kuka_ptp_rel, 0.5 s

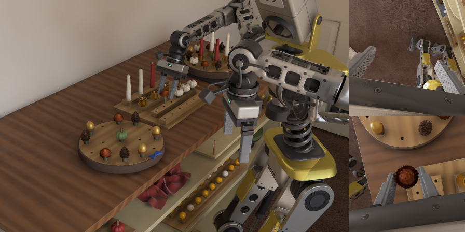R joints 56 101 -69 128 -84 53 -21, 340 -340 144, 29 30 -91, 71 -70 0, 39. L joints 7 115 19 119 125 -99 35, 296 341 356, 0 0 -100, 0 -100 0, 110. Torso joints 423. Base. Camera 608 1184 914, -17 -86 -49, -98 18 3

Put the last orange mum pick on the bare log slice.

R: PTP_REL {A1 1.75, A2 -25.39, A3 4.81, A4 2.60, A5 -18.49, A6 13.95, A7 28.35}
R: GRIP(29.7)
